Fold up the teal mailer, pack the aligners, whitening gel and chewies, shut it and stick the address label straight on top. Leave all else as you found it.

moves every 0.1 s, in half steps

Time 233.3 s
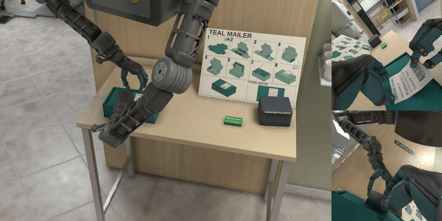C536 R458727580520542588519410539001t515535623i516558624m506544573r490540565e501661513 L463728601507600498403508522042t514481624i521425625m504425626r487424621e373644661

Rm500500501r500500501 L501500497501500502500t501505500i500496500m500495500r500495500
Rt499499502i499501502m500500502 L499500496501500502500t501506500i500495500m500495500r500495500
Rt500503500i501495500 L500500493t500505500i500495500m500495500r500495500
Rt500505500i501494500 L501500494499500503500t500505500i500495500m500495500r500495500
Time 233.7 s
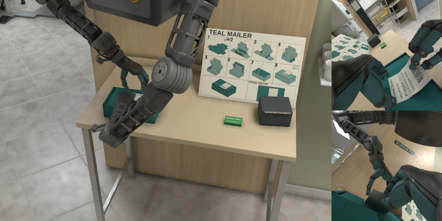C536 R458727579520542588519410539000t515536624i516556626m506543574r490540566e501661513 L463728600506600498403506522054t515488624i521419625m504419626r487418621e373645660

Rt500505500i501494500 L501500494501500504500t500504500i500496500m500496500r500495500
Rt500504500 Lt500505500i500495500m500495500r500495500
Rt500502499i500496499 L502498496501502502500t500505500i500495500m500496500r500496500
Rt501513495i502487495m500500498r500500498 L501500497t500506500i500494500m500494500r500495500
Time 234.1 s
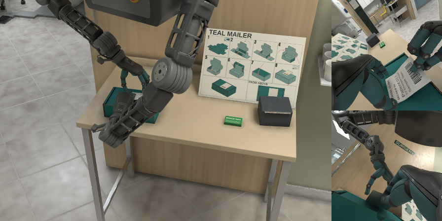C536 R458727579520542588519410539000t515539625i517552626m506543574r490540566e501661513 L463728600504600499403504523066t515493624i521413625m504413626r487412621e374646660

Rt502523489i504478489m500500497r500500497 L502500496501500502500t500505500r500495500
Rt504528487i506473486m500500497r500500497 L501500494t500506500i500495500m500494500r500494500
Rm500500497r500500497 L501498494499500503500t500505500i500495500m500495500r500495500
Rm500500497r500500497 L499500496t500506500i500494500m500494500r500495500
